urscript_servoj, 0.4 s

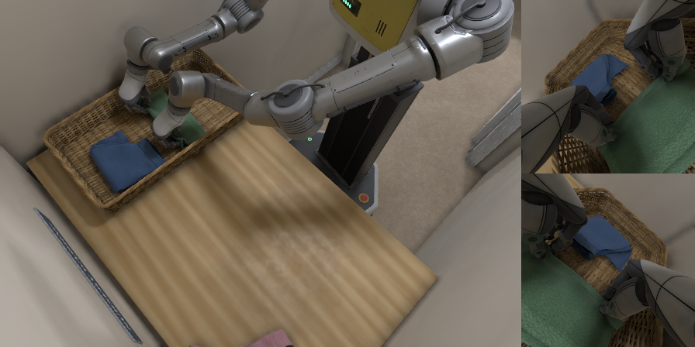R joints 15 23 -6 90 26 -77 -4, 603 -367 38, -20 -5 -98, 95 23 -21, 0, tips 17 40 135, 24 55 136, 6 55 137, -12 52 131. L joints 68 -7 -99 57 46 -61 93, 584 -220 39, -21 2 -98, -98 8 21, 1, tips 16 -39 135, 21 -55 135, 9 -56 138, -11 -51 132. Torso joints 872. Base. Camera 809 440 1089, -31 -34 -89, -80 60 6
servoj([0.2572, 0.3927, -0.1050, 1.5719, 0.4477, -1.3375, -0.0613]) # right
rq_move(255) # right
set_thumb([0.017, 0.040, 0.135]) # right
set_index([0.024, 0.055, 0.136]) # right
set_middle([0.006, 0.055, 0.137]) # right
set_ring([-0.012, 0.052, 0.131]) # right
servoj([1.1857, -0.1221, -1.7229, 1.0034, 0.7983, -1.0695, 1.6277]) # left
rq_move(253) # left
set_thumb([0.016, -0.039, 0.135]) # left
set_index([0.021, -0.055, 0.135]) # left
set_middle([0.009, -0.056, 0.138]) # left
set_ring([-0.011, -0.051, 0.132]) # left
set_torso([0.872])
set_base([0.000, 0.000, 0.0000])

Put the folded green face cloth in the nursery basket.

servoj([0.2601, 0.3920, -0.1061, 1.5676, 0.4473, -1.3362, -0.0612]) # right
rq_move(174) # right
set_thumb([0.014, 0.024, 0.134]) # right
set_index([0.025, 0.077, 0.136]) # right
set_middle([0.006, 0.073, 0.135]) # right
set_ring([-0.012, 0.077, 0.132]) # right
servoj([1.1856, -0.1250, -1.7228, 0.9970, 0.8003, -1.0673, 1.6246]) # left
rq_move(170) # left
set_thumb([0.014, -0.024, 0.134]) # left
set_index([0.025, -0.078, 0.135]) # left
set_middle([0.006, -0.076, 0.135]) # left
set_ring([-0.011, -0.072, 0.131]) # left
set_base([0.000, 0.000, -0.0002])
